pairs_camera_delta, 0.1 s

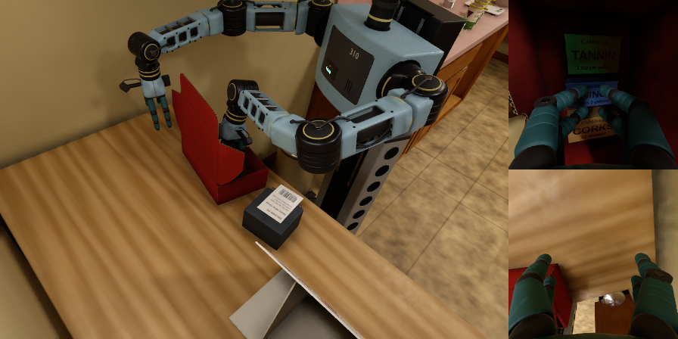R -309 -183 1079, -4 68 73, -41 -68 61, 112, tips 19 -66 131, 19 66 131, -19 67 131, -19 -66 131. L -92 -41 1037, -28 76 59, -80 15 -58, 14, tips 19 15 131, 19 -15 131, -19 -15 131, -19 15 131. Base. Camera 1541, 11 -71 -70

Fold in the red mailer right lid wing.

R: position x=+6 y=-1 z=+2 rotation rx=+0.0 ry=-0.1 rz=-0.2 thumb thumb_x=+0 thumb_y=+0 thumb_z=+0 index index_x=+0 index_y=+0 index_z=+0 middle middle_x=+0 middle_y=+0 middle_z=+0 ring ring_x=+0 ring_y=+0 ring_z=+0 | L: position x=-1 y=+8 z=+8 rotation rx=+0.1 ry=-0.1 rz=+0.2 thumb thumb_x=+0 thumb_y=+0 thumb_z=+0 index index_x=+0 index_y=+1 index_z=+0 middle middle_x=+0 middle_y=+0 middle_z=+0 ring ring_x=+0 ring_y=+1 ring_z=+0 | base forward=+0 left=+0 turn_left=+0.0
